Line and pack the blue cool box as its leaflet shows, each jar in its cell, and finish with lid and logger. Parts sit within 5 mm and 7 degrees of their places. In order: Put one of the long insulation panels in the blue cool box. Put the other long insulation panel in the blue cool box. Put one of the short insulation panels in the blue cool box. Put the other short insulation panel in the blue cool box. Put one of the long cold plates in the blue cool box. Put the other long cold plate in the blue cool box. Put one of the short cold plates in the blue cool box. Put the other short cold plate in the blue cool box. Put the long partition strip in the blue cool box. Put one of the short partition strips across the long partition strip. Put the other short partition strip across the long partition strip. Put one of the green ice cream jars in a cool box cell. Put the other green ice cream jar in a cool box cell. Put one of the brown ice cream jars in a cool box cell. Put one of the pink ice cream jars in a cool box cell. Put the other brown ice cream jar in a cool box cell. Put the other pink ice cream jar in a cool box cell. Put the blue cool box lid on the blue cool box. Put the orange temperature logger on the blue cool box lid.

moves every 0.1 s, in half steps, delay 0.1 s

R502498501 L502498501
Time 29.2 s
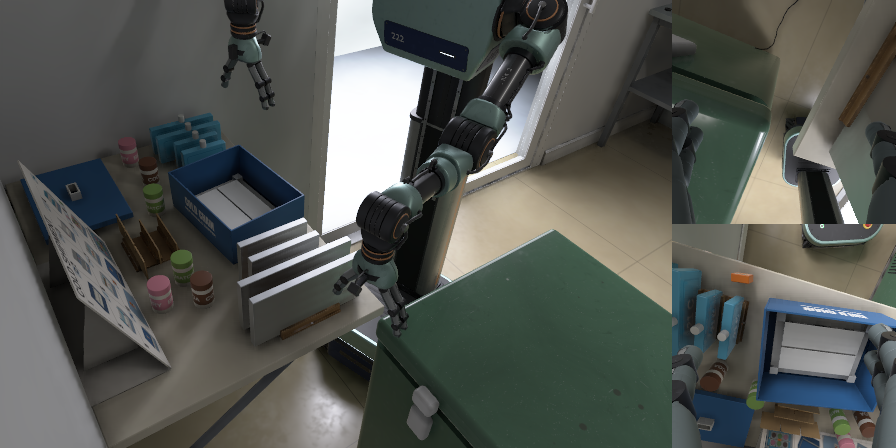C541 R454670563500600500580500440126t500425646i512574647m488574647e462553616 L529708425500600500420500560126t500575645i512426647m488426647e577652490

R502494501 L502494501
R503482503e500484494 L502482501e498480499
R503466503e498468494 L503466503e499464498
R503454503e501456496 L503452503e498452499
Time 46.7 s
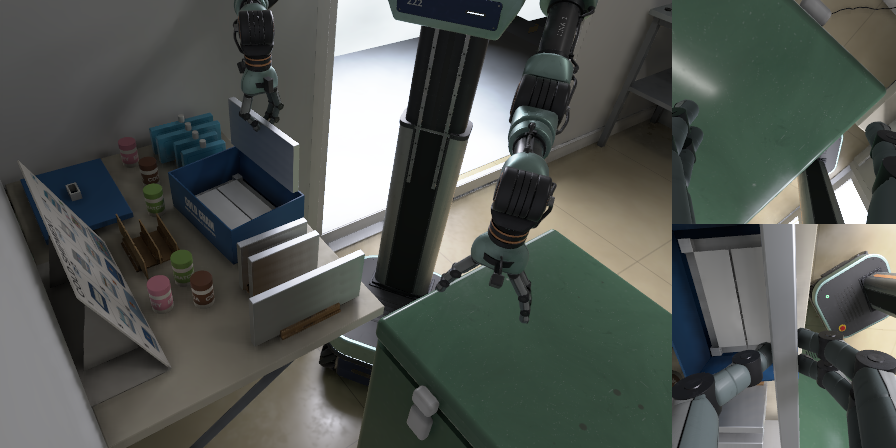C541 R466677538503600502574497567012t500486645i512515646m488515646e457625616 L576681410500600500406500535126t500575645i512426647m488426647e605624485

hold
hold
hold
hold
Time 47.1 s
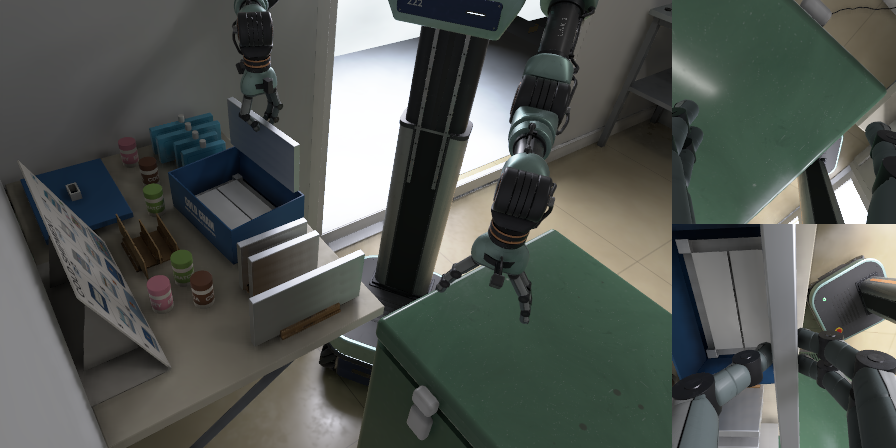C541 R466677538503600503574496567012t500486645i512515646m488515646e457626616 L576681410500600500406500535126t500575645i512426647m488426647e605624485

R504496501
hold
hold
hold
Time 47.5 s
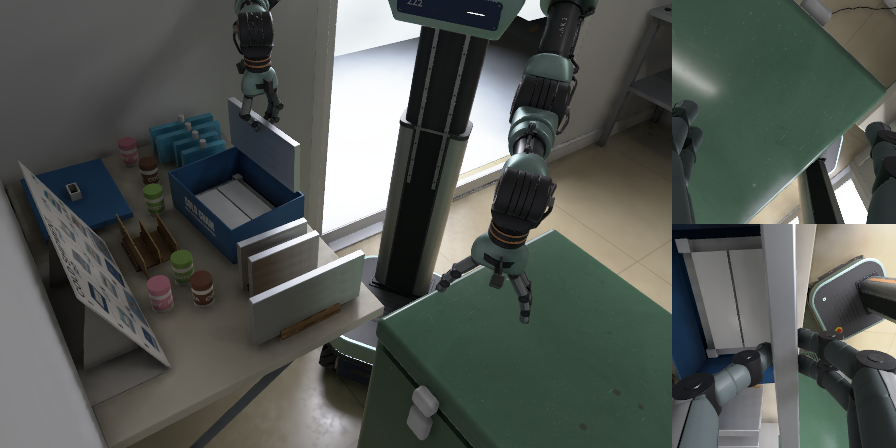C541 R466677538503600503574496567012t500486645i512515646m488515646e457627616 L576681410500600500406500535126t500575645i512426647m488426647e605624485

R502504501
R502512501498500501500t500521490m500482492
R502520501
R503528503
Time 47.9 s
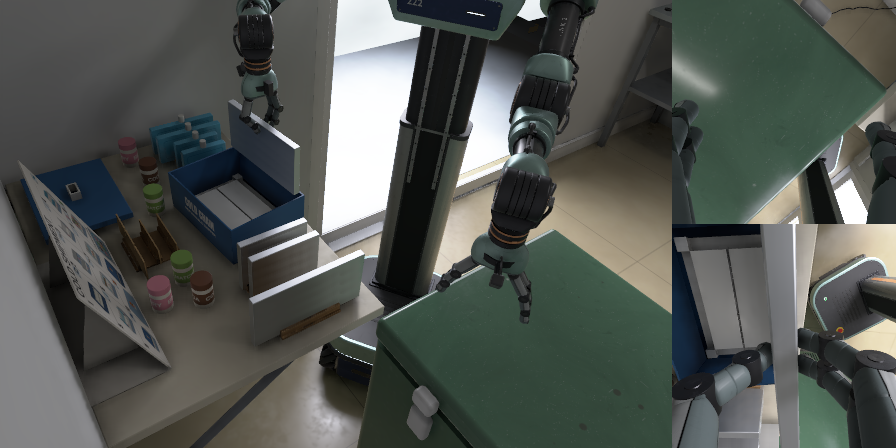C541 R466679538503600502574496567012t500486645i512515646m488515646e459628616 L576681410500600500406500535126t500575645i512426647m488426647e605624485

R505542505501500498500
R508554506505500495500
R508560506507500494500
R507560504505500497500
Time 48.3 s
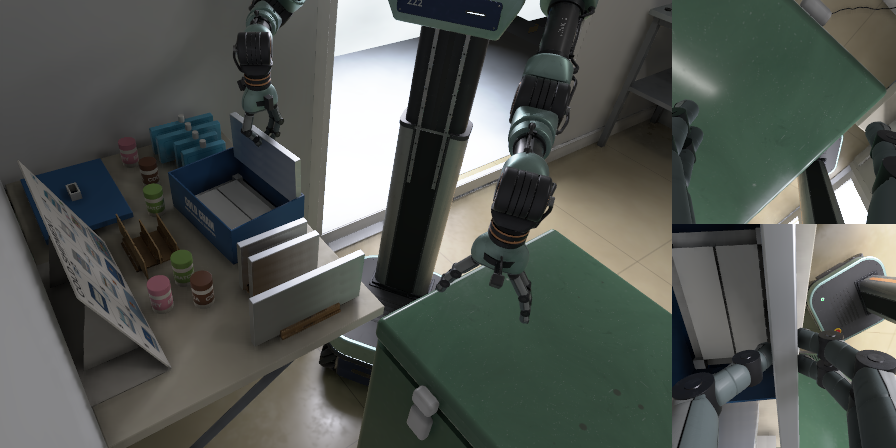C541 R467690539506600504574493567012t500486645i512515646m488515646e466636616 L576681410500600500406500535126t500575645i512426647m488426647e605624485

R505558505
R503548505498500501500
R503538505495500505500
R505530505494500508500
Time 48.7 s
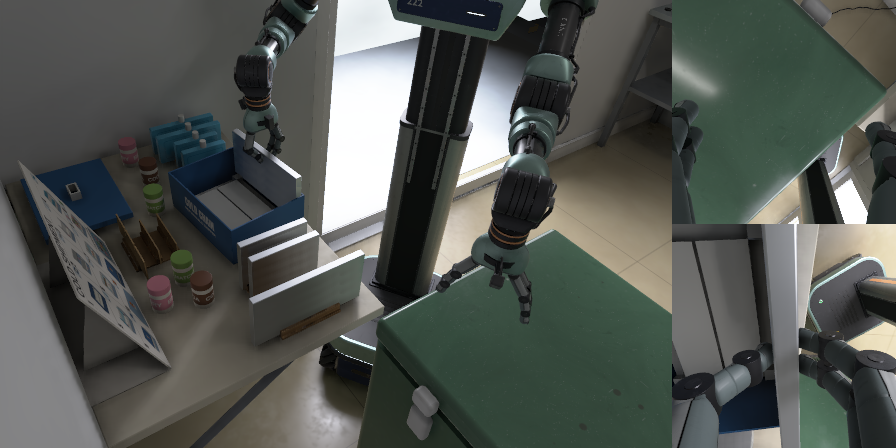C541 R467702539507600505574492567012t500486645i512515646m488515646e476644615 L576681410500600500406500535126t500575645i512426647m488426647e605624485

R505522505494500508500
R503516503495500505500
R502508501497500503500
hold
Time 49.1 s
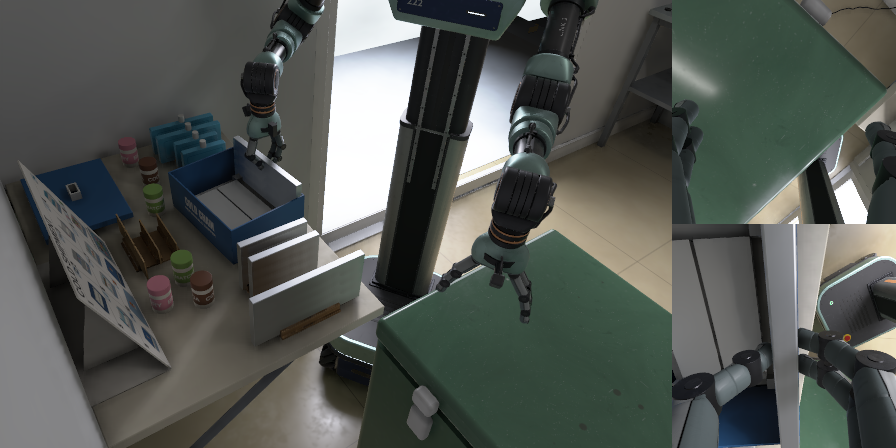C541 R468707540502600501574498568012t500486645i512515646m488515646e481646617 L576681410500600500406500535126t500575645i512426647m488426647e605624485

hold
R502498501t500516493i500487495m500486494
R502500501t500505498i500495498m500495498
Rt500499500i500501500m500501500
R502494501t500498500i500502500m500502500
R502474501t500497500i500503500m500503500
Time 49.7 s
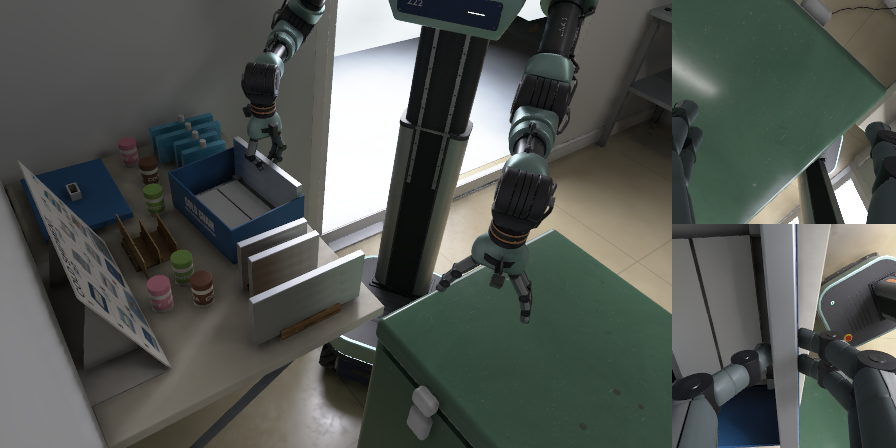C541 R468707540502600501574498568015t500484645i512516646m488516646e481646618 L576681410500600500406500535126t500575645i512426647m488426647e605624485

R502454499500502500500t500496500i500504500m500504500
R503450487500510500500
R505458472498522499500t500497500
R507470463498530499500t500498500m500502500
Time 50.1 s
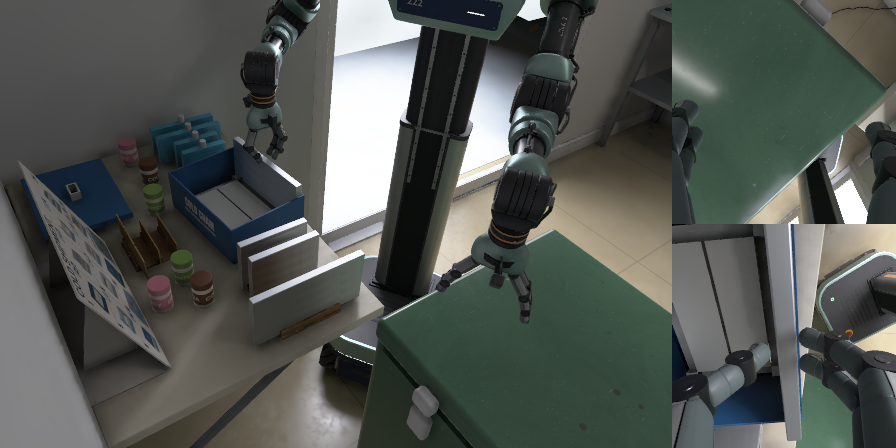C541 R468699538502600501577498564023t500480645i512520646m488520646e477644617 L576680410500600500406500535126t500575645i512426647m488426647e605624485

R507480457498534499500m500501500
R509490450498536499500
R510494444496536499500t500499500
R510496435496534499500
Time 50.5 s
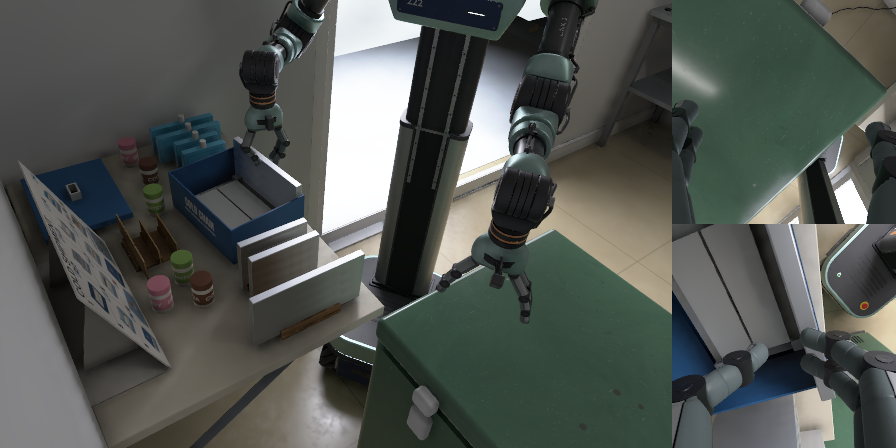C541 R469695527503600498591498542025t500479645i512521646m488521646e481649607 L576681410500600500406500535126t500575645i512426647m488426647e605624485

R510500435498532501500
R511500447498526501500
R508500467498516501500
R503500487498508501500
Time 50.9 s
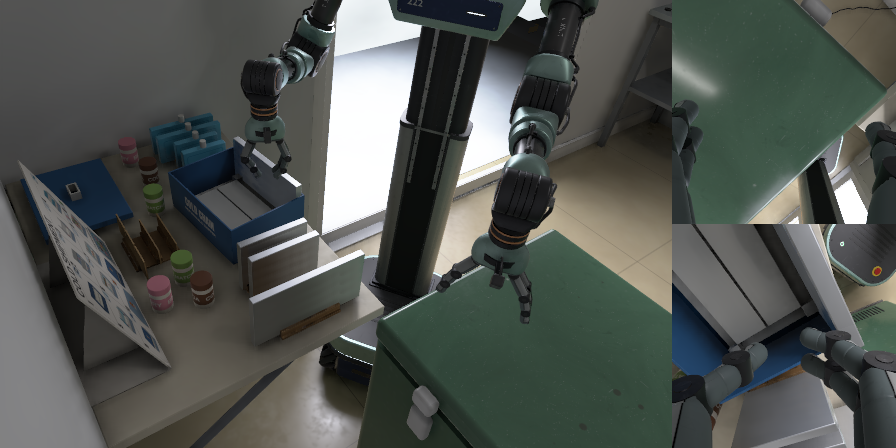C541 R471695515503600496597498522026t500478645i512521646m488521646e490655593 L576681410500600500406500535126t500575645i512426647m488426647e605624485

hold
hold
hold
hold
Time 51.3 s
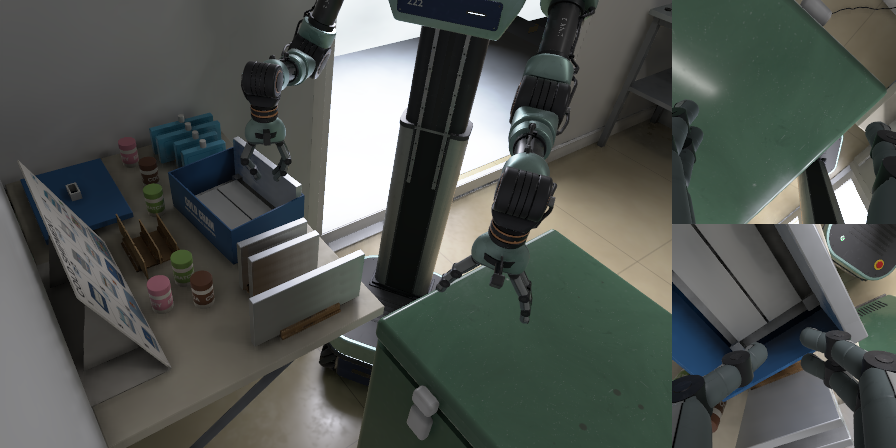C541 R471696514503600495598499520026t500478645i512521646m488521646e492656591 L576681410500600500406500535126t500575645i512426647m488426647e605624485

hold
hold
R500500500
hold
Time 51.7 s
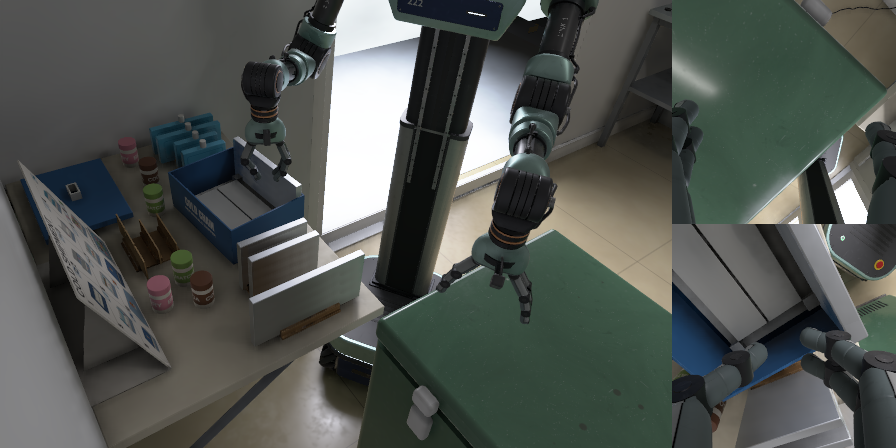C541 R471696513502600495598499520026t500478645i512521646m488521646e491656591 L576681410500600500406500535126t500575645i512426647m488426647e605624485

R501498502
hold
hold
B500503505
B500511518
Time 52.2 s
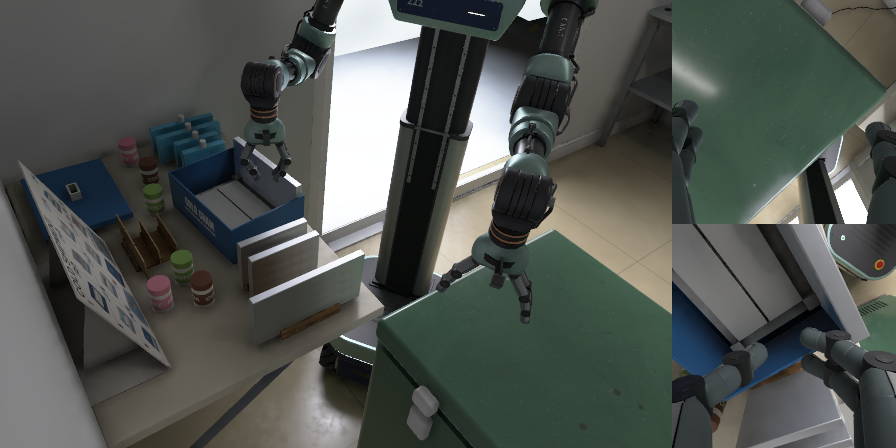C541 R471696513503600495598499520026t500478645i512521646m488521646e491656591 L577681410500600500406500535126t500575645i512426647m488426647e605624485

B500519531
B500521534
B500516524
hold
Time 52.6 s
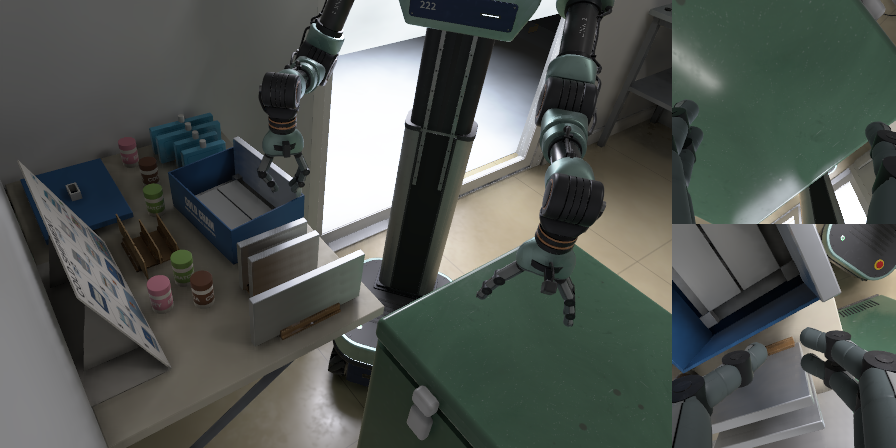C541 R485696502503600495596499528026t500478645i512521646m488521646e497656582 L599681408500600500404500527126t500575645i512426647m488426647e618624485

hold
hold
hold
hold
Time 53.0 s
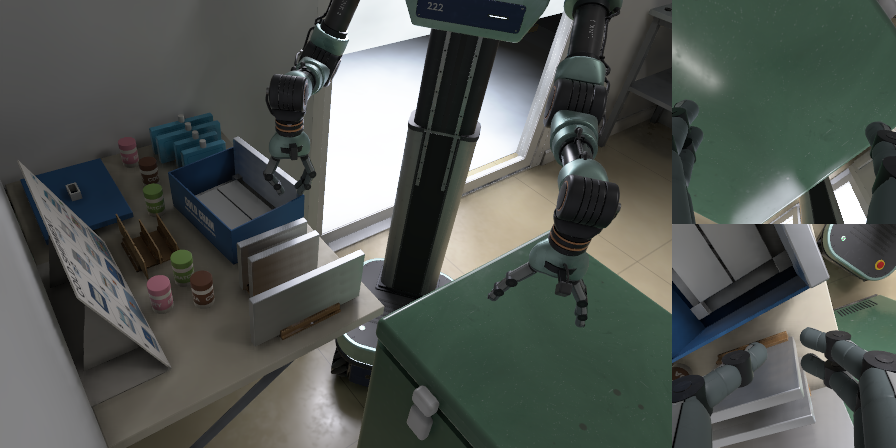C541 R485696502503600495596499529026t500478645i512521646m488521646e499655581 L599680409500600500404500527126t500575645i512426647m488426647e621624485

hold
hold
hold
hold
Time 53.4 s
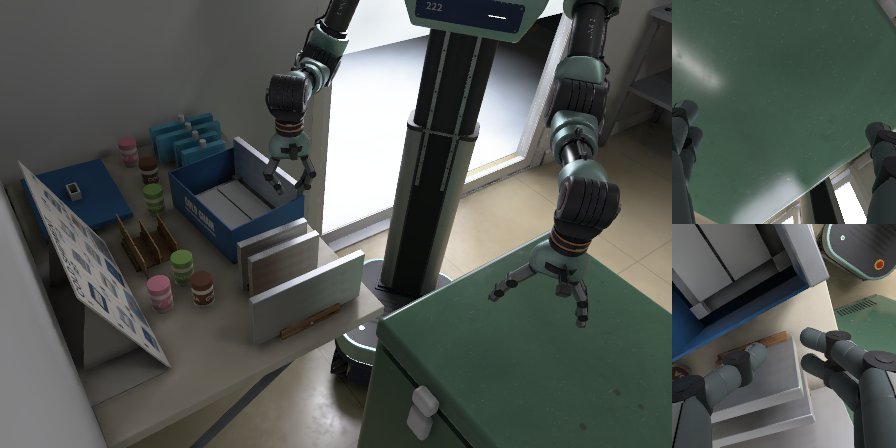C541 R486696501503600495596499529026t500478645i512521646m488521646e499656581 L601681408500600500404500527126t500575645i512426647m488426647e621624485

hold
R502498485498512501500 L497496505
R511498462498524499500
R520498435496538499500
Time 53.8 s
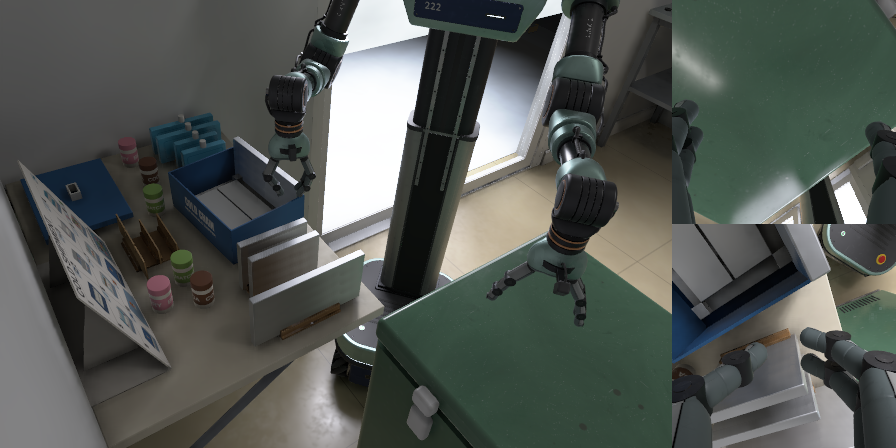C541 R486696499503600494597499523026t500478645i512521646m488521646e500656579 L599680408500600500404500527126t500575645i512426647m488426647e621624485

R523498415494552502500
R525498406494558502500
R522498405494560502500
R522496405495558503500
